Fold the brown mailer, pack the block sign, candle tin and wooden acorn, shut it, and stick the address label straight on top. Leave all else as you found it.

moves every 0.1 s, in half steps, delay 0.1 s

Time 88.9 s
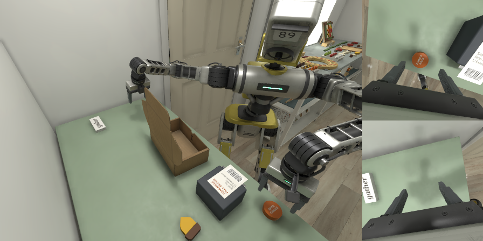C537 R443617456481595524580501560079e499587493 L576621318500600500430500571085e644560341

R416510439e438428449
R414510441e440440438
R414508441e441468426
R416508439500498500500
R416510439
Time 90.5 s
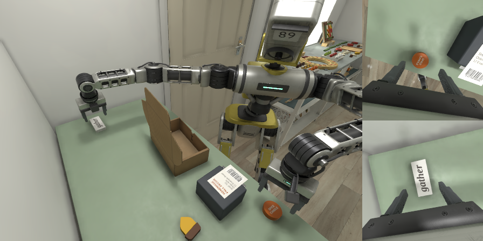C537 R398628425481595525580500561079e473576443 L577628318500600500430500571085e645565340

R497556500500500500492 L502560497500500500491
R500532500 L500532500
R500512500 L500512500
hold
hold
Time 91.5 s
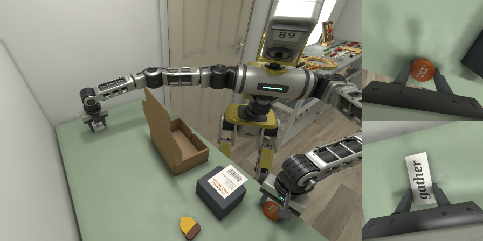C537 R398638425481595525580500561049e473578442 L578639317500600500430500571054e644569339

R500458500500500500490 L500456500499500502490
R500426500 L500424500
R502438501 L500440500
R500472500 L499474502
L497492500501500498500
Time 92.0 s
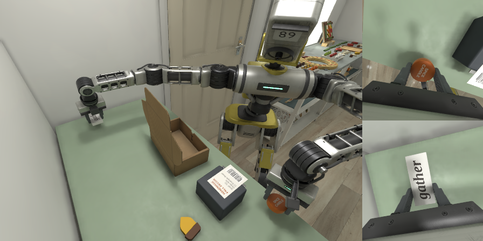C537 R398626425481595525580500561049e473575443 L578627317500600500430500571054e646563340

R500498500 L500496500
hold
hold
R525488517 L500490500500498500500
R551476535 L502478501500496500500
R567468547 L503470502500496500500
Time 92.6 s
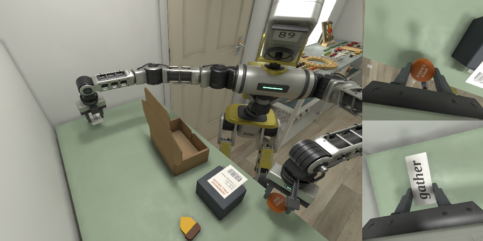C537 R401624427481595525579500561049e474574454 L577625317500600500429500570054e646561340

R579466549498500499500e532500606 L503470502500496500500
R587466550498498499500e540506605 L503468502500494500500
R591468556497496498500e549508597 L504466508500494500500
R593472553496496495500e554498587 L505470514500496500500e504488501
R597476545496492495500e560478582 L504476521500496500500e512482504
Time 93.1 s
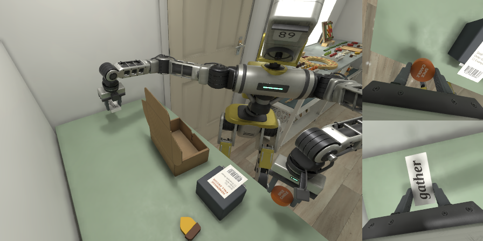C537 R424615441481595523578501563049e486575481 L578616319500600500426500567054e647557341

R602478532498488496500e565458576 L504480524500494500500e511476506
R608478518496486495500e566454564 L505484529500494500500
R602482503496484495500e554478547 L504488531500494500500
R580488492498486496500 L503490532
R563492488498488496500 L502492527500496500500
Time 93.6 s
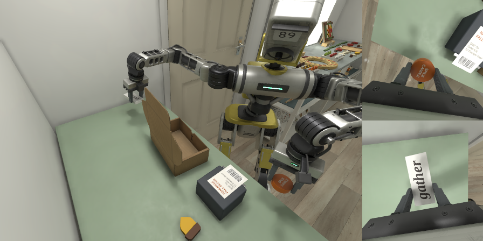C537 R451610446481596518570500572049e501568496 L580612326500600499422500563054e650553342

R557492486496488495500 L502496514
R564490479496482495500e521480512
R581490464496476495500
R591490449496470495500
R584490434496466495500
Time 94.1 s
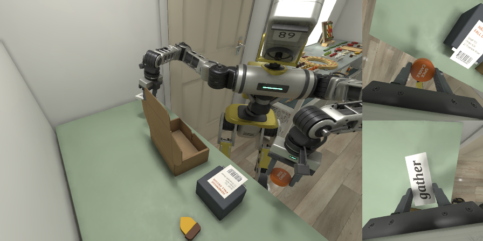C537 R470607439482598512556500583049e505565499 L580611329500600500421500562054e651552342

R576492425498464493500e462482468
R568494419496464492500e454466452
R563496412496464492500e443470440
R560500410498464493500
R557502410499462494500
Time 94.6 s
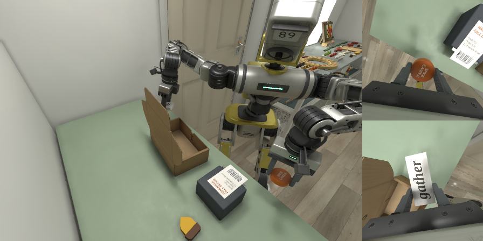C537 R490605418485599504525500597049e491560484 L580611329500600499422500562054e651552342

R555502413500462497500
R552504417498462499500 L500500500
R547508420499462502500
R543510425499464504500
R540512430498464506500
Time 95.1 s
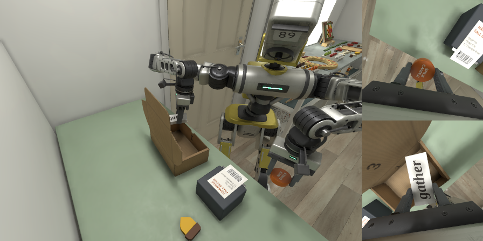C537 R504607395485599499489500599049e473573450 L580611329500600499422500562054e651552342

R536514434497464508500e494550391
R533516442497464510500e500530412
R527516450495466509500e504512440
R518514464495472506500e505498468
R512512479496480505500e501494486
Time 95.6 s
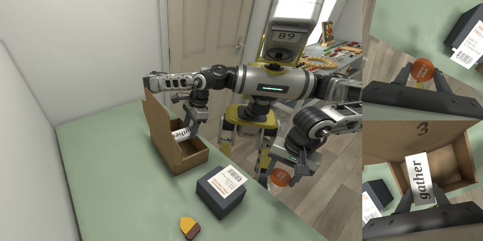C537 R513611379479597490457500590049e473581429 L580611329500600500422500562054e651552342

R506508489499490502500
R501502496500496500500
hold
hold
hold
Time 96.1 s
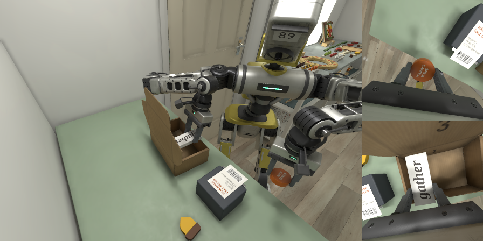C537 R514612377478597488450500587049e473580428 L580611329500600500422500562054e651552342

R494544498499500502500
R490588497
R491600498498498503500
R496590499496498505500
R500564500
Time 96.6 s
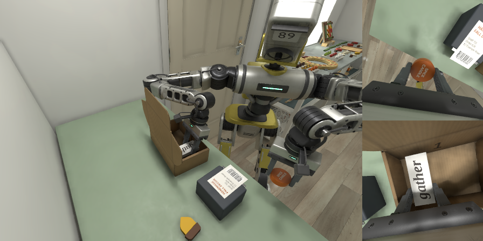C537 R512632376476596486450500587049e473585433 L580611329500600500422500562054e651552342

R500538500498500503513
R500518500
hold
hold
R500492500
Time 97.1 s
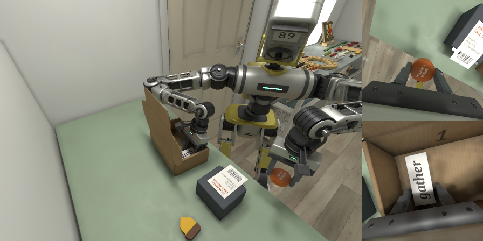C537 R512638376475596485450500586062e473587434 L580611329500600500422500562054e651552342

R502454501502500497500
R503412502505500494500
R503396502506500489500
R503400502507500488500
R503422502507500488500
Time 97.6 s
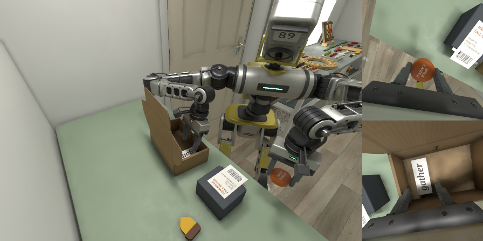C537 R513616376482598489450501587062e473581431 L580611329500600500422500562054e651552342

R504446501507500491500
R503470500
R500488500502502497500e501492496
Re499492504
R500500500500500500500
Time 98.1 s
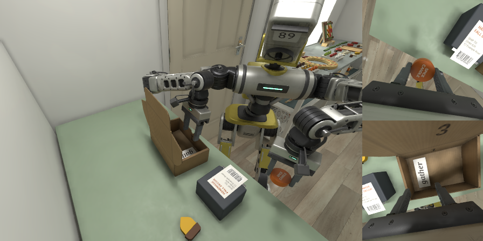C537 R513608377487599492451500587062e473579429 L580611329500600500422500562054e651552342

hold
hold
hold
B500500494
B500500484
B499500472
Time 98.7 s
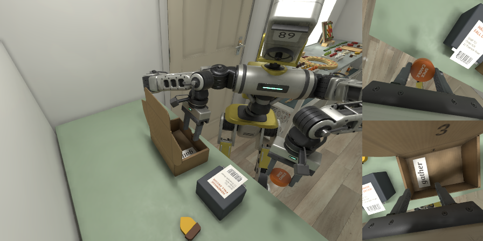C537 R512608378486599492451500587062e473579432 L578611329500600500422500563054e649552341

R499500502 B499500461
L499500502 B499500452
R499500502 L497500500 B499500444
B499500436
B499500430
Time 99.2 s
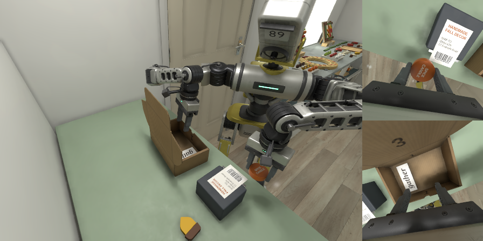C537 R503608396485599495467500595062e474579458 L560611336500600500435500576054e629552335

B499500426
B499500424
B498500424
B498500425
B499500427
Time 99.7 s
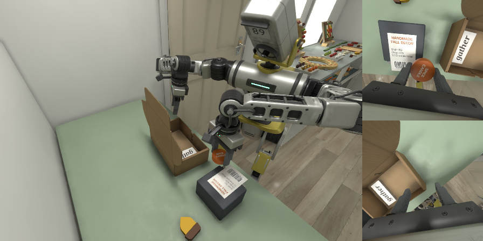C537 R496608427484599499496500600062e486579496 L533611354500600500459500591054e598552333

B499500432
R500500500 L500500500 B499500438
B499500446
B499501454
B499500464
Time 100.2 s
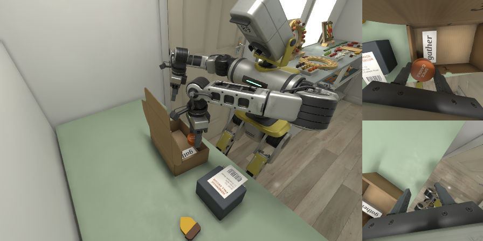C537 R497608454485599503520500598062e503579521 L515611374500600500482500598054e575552337

B500500475
R498500499 L501500498 B500500487
R500500497
hold
hold
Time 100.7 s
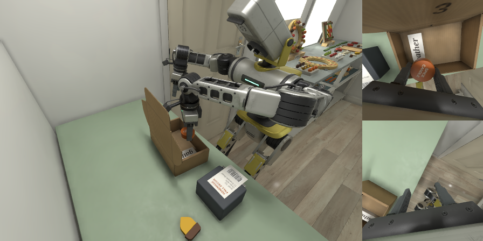C537 R498608460485599504526500597062e507579526 L511611380500600500488500599054e570552338

hold
L485502516500512500500
L470504535500526500500
L464504543500532500500
L464504540500536500500
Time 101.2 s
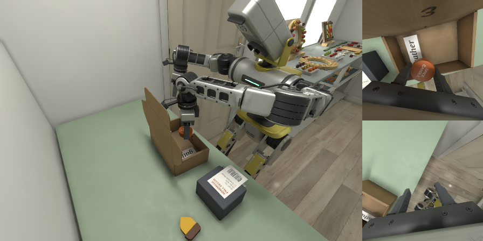C537 R498608460485599504526500597062e507579526 L507612384500600500501500600054e565554344

L465504539500538500500
L464504540500538500500
L464504540500538500500
L466504540502538501500
L466504540502538501500e478506551
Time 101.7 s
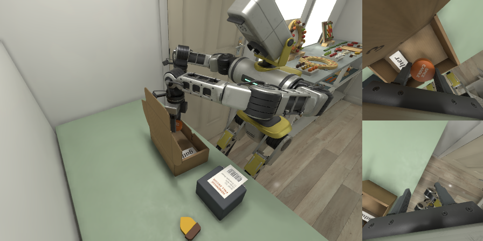C537 R498608460485599504526500597062e507579526 L497613396501600500537500593054e557558357

L466504537499534502500
L480508522499522502500
L495520506
L498548499
R498500499500498500500 L498576499
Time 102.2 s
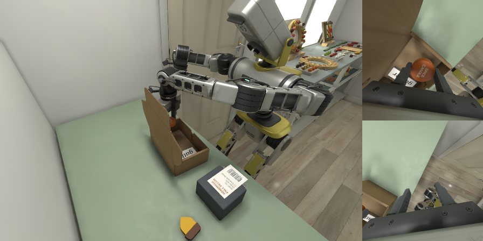C537 R498608460485599504526500597062e507579526 L492617402500600500555500583054e553562364

R492502494500484500500 L500588500
R484502488500468500500 L500582500e496540499
R481504485500462500500 L500560500e496528502
R481504485500462500500 L500538500500500500513e498516503
R481502485500462500500 L500518500
